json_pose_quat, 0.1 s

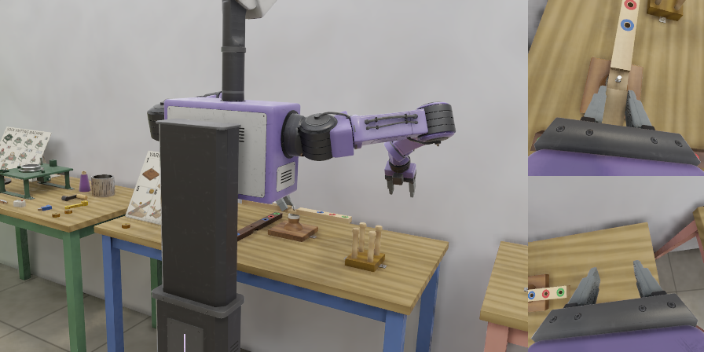R 613 -350 227, 57 1 -82, 1 -100 0, 61. L 599 86 107, -2 -59 -81, -100 3 0, 35. Base. Camera -1079 -696 636, 86 46 -22, 47 -88 3
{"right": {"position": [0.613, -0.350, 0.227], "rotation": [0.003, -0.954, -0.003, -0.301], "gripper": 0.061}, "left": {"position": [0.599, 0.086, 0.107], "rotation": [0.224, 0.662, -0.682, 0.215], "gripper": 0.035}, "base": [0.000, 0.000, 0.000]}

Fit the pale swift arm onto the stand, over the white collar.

{"right": {"position": [0.612, -0.350, 0.227]}, "left": {"position": [0.599, 0.086, 0.100], "rotation": [0.225, 0.662, -0.681, 0.217], "gripper": 0.025}}
